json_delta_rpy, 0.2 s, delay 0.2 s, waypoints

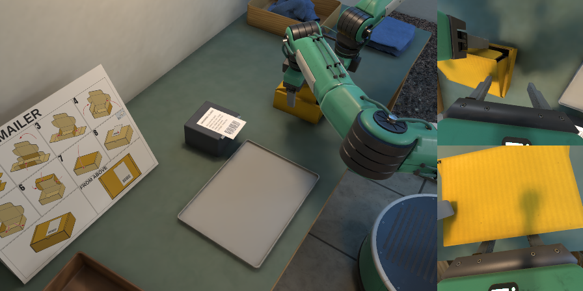R 573 66 78, 4 0 -100, 7 -100 0, 61. L 636 191 111, 2 -26 -97, -5 97 -26, 80. Base. Camera 335 1044 838, 37 -56 -74, -82 -57 1

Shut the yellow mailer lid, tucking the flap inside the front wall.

{"right": {"position": {"x": -5.7, "y": -0.3, "z": 0.4}, "rotation": {"roll": 0.3, "pitch": -0.3, "yaw": 0.3}}, "left": {"position": {"x": -7.2, "y": 0.1, "z": -35.8}, "rotation": {"roll": 0.1, "pitch": 0.0, "yaw": 1.1}}, "base": {"forward": 0.1, "left": 0.0, "turn_left": -0.1}}
